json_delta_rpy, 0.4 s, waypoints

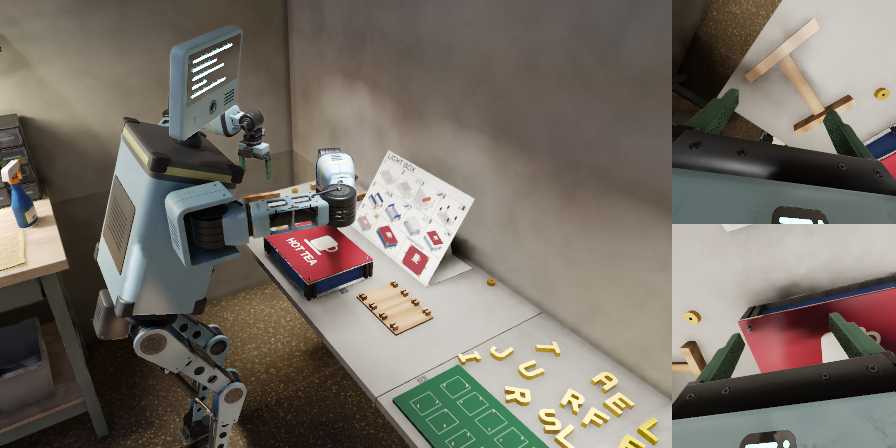R 516 -53 973, 0 0 -100, 0 -100 0, 108. L 413 322 1006, 0 0 -100, 48 -88 0, 108. Base. Camera -269 -1342 1842, 46 73 -51, 85 -53 1

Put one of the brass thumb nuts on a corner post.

{"right": {"position": {"x": 0.4, "y": -1.7, "z": -0.5}, "rotation": {"roll": 0.1, "pitch": 0.0, "yaw": 0.0}}, "left": {"position": {"x": 0.3, "y": -1.6, "z": 0.3}, "rotation": {"roll": 0.1, "pitch": 0.0, "yaw": 0.0}}, "base": {"forward": -2.8, "left": 10.5, "turn_left": 0.0}}
